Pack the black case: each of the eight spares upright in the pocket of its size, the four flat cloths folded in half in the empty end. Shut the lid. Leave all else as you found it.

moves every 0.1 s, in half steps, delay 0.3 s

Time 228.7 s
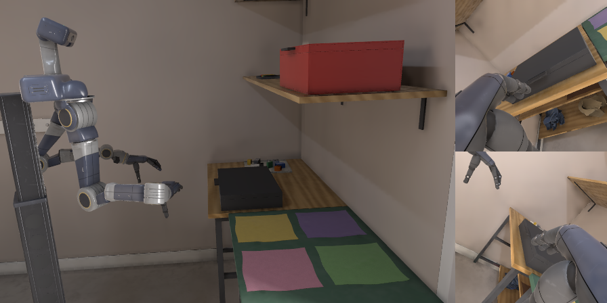C514 R438630571505585553509447584096t515488623i521606624m504606625r487607622l472604602e373615556 L396635676541591512414542471096t515512623i521394624m504394625r487393622l472396602e278604641

hold
L489508488502502491500t500493501i500507501m500508500r500508500l500505503
L479516473503504484500t500489501i500512501m500512500r500512500l500509505
L470524456506504478500t500488501i500513501m500512500r500512500l500509504
L466530448507506471500t500488500i500512500m500512500r500512500l501510504
L463534442507506469500t500488500i500511500m500512500r500512500l501508503
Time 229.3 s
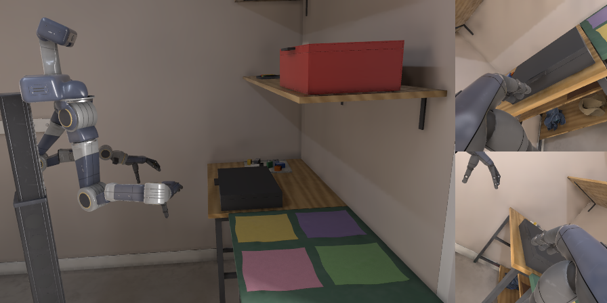C514 R438630571505585553509447584096t515488623i521606624m504606625r487607622l472604602e373615556 L395636675542590513415544473096t515511624i521396625m504395625r487395622l472396603e276602641

L462534444507506469500t500488500i500511500m500512500r500512500l500513502
L465534444507508469500t500487500i500511500m500512500r500512500l500514501
L465534444507508469500t500489500i500512500m500512500r500512500l500511500
L465534444507508469500t500490500i500505500m500505500r500505500l500503499
L465534447507506469500t500498500i500505500m500505500r500505500l500504500
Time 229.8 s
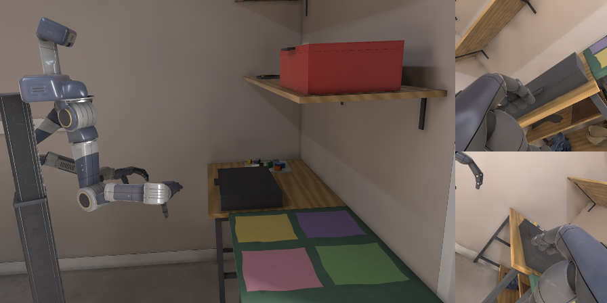C514 R438630571505585553509447584096t515488623i521606624m504606625r487607622l472604602e373615556 L387644661564575516427566480060t515491624i521416626m504416625r488415622l473413609e266592634

L466534445507506469500t500498500m500503500r500503500
L466534445506508470500t500497499i500504499m500502499
L469530451506508473500t501483496i500510498m500505499
L474526460505506477500t500496500i500503500m500501500
L480520468505504483500t501489498i500506499m500504500
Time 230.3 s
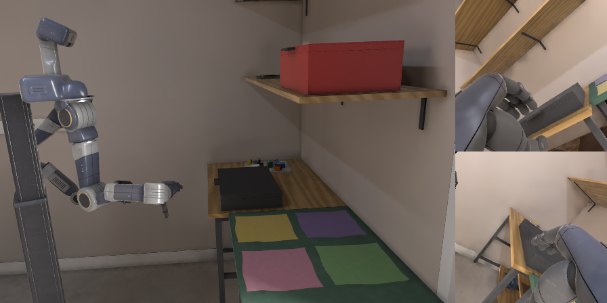C514 R438630571505585553509447584096t515488623i521606624m504606625r487607622l472604602e373615556 L378652646584553516449585489038t515480624i521428626m504427625r488427622l472425609e268594634

L486514479504502487500t499508502i500495501m500498501
L492508490
Li500494501
hold
Li500499500
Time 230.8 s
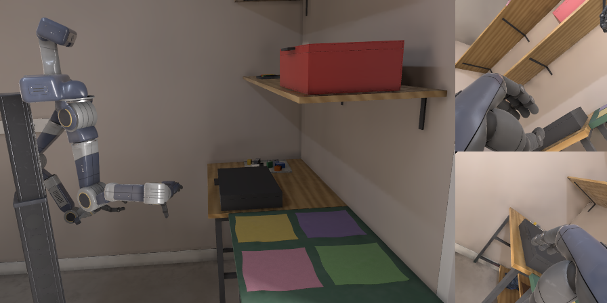C514 R438630571505585553509447584096t515488623i521606624m504606625r487607622l472604602e373615556 L372658635593534514466594495021t516469623i521434624m504431625r488428622l472426609e277602635

hold
hold
B501501499
B506505497
B512510493
B518515489
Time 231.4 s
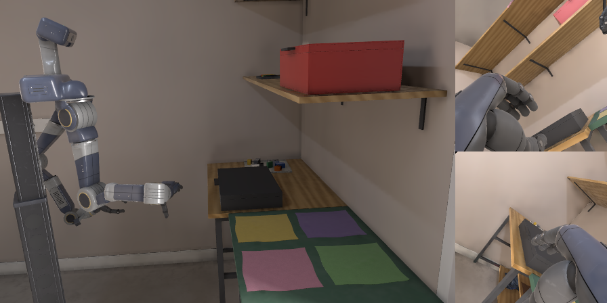C514 R438630571505585553509447584096t515488623i521606624m504606625r487607622l472604602e373615556 L372659635593534514466594496034t515477624i521429625m504429626r488428622l472426609e277602635

B524519486
B530524483
B535528480
B540531477
B544534474
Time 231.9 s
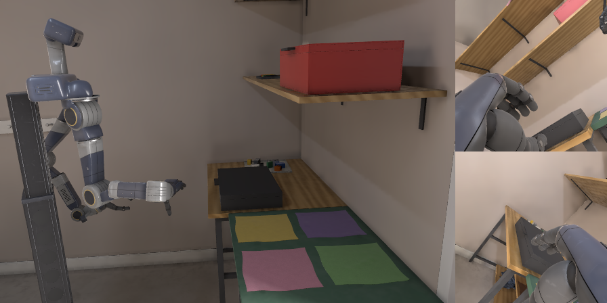C514 R441630577507585553512447584096t515488623i521606624m504606625r487607622l472604602e375615563 L377658644594534510466594497034t515477624i521429625m504429626r488428622l472426609e282602646

B548537472
B551540471
B553542469
B555543468
L499500501 B556543468
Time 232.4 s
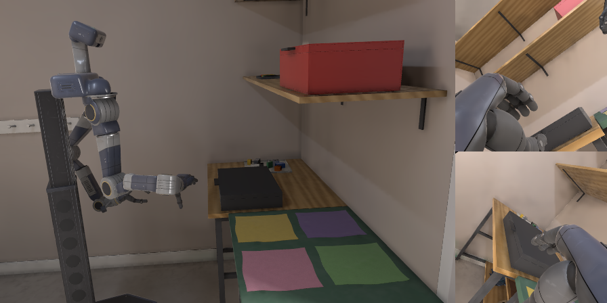C514 R452630593512585552520447582096t515488623i521606624m504606625r487607622l472604602e384615584 L395658666594534501466594500034t515478624i521429625m504429626r488428622l472426609e299602675

B556543468
B555543468
B553542469
B551540470
B549538471
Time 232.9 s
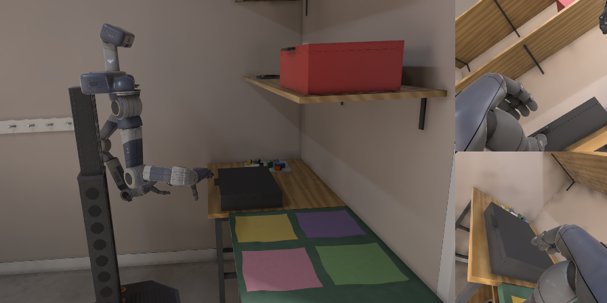C514 R468630612518585550530447579096t515488623i521606624m504606625r487607622l472604602e399615612 L420659691593534490466594504034t515478624i521429625m504429626r488428622l472426609e326602712

B546536473
B541533476
B537529479
B532525482
B526521485
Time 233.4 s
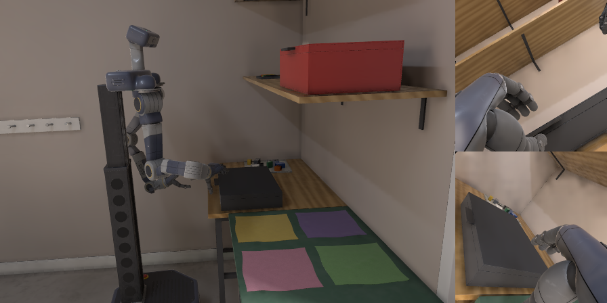C514 R484630628524585547538447576096t515488623i521606624m504606625r487607622l472604602e415615635 L445659712592534479467594508034t515478624i521429625m504429626r488428622l472426609e354602743

B520516488
B514511491
B508506495
hold
hold
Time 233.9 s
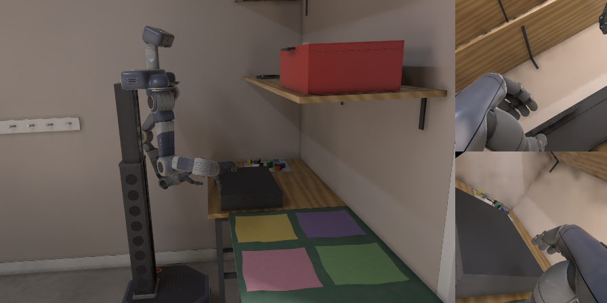C514 R493630635526585546543447573096t515488623i521606624m504606625r487607622l472604602e426615648 L459659721590534474467594510034t515477624i521429625m504429626r488428622l472426609e372602760

hold
hold
hold
L507502501t500497500i500503500m500503500r500503500l500502500
L514504496t500495500i500505500m500506500r500505500l500505500
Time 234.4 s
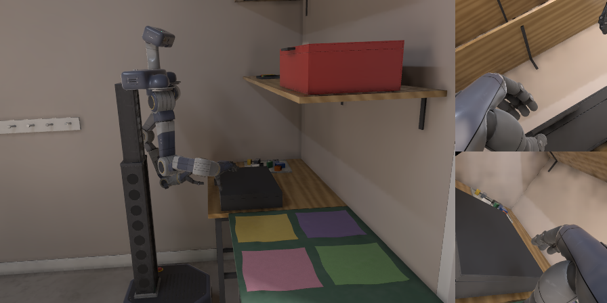C514 R493630635527585546543447573096t515488623i521606624m504606625r487607622l472604602e428615649 L460658721590534473468594510034t515478624i521429625m504429626r488428622l472426609e374602762

L522504493t500495500i500505500r500505500
L526504492t500499500i500501500m500501500r500504500l500505500
L528506493t501488497i500506498m500503498r500503500
L529504494t500498500i500502500m500502500
L529502494t501488497i500506499m500504499
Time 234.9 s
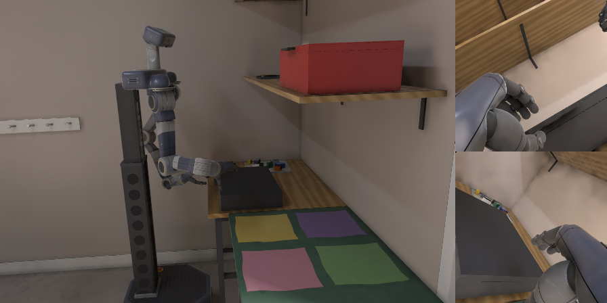C514 R494630636527585546543447573096t515488623i521606624m504606625r487607622l472604602e428615649 L464659721590534474468594510024t515473624i521433625m504434626r488433622l472431609e376603761

L529502491499502501500t502480492i499511497m500507498
L529500491t500504501i500499500m500499500
L529498494500500500500m500498501
L525500496t499515505i501493502
L524500495
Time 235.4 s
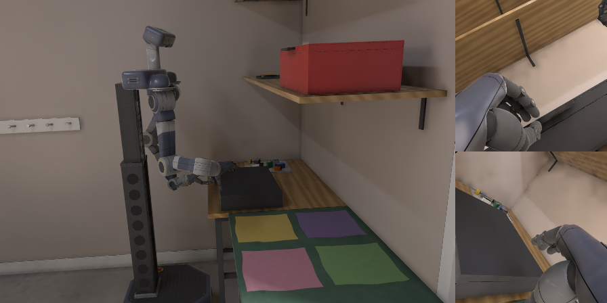C514 R494630636527585546543447573096t515488623i521606624m504606625r487607622l472604602e428615649 L472660718590534473467594510000t516456620i520443623m504439624r488435622l472433609e381606760

L517500496
L510500498
L503500500
hold
L499498501
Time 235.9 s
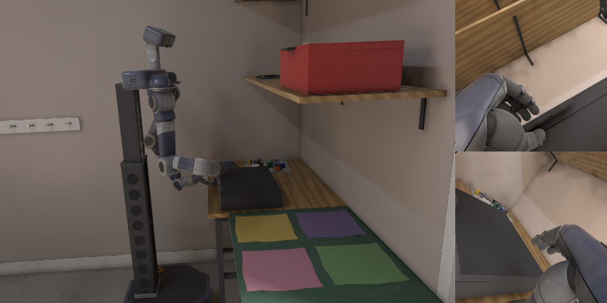C514 R494630635527585546543447573096t515488623i521606624m504606625r487607622l472604602e428615649 L479660717590534473467594510020t515471625i521436625m504436625r488435622l472433609e385608759

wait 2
L497496500
L496492499
L496490499
L499488501500502500500
L499488501499502501500
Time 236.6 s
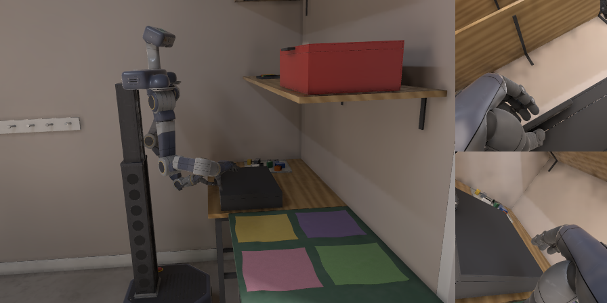C514 R494630635527585546543447573096t515488623i521606624m504606625r487607622l472604602e428615649 L479660717590534473467594510020t515471625i521436625m504436625r488435622l472433609e385608759

L499486501
L499486501499502501500t500496499
L500484503499502501500t500494498
L500484503499500501500t500491498
L499482501499500501500t499487498
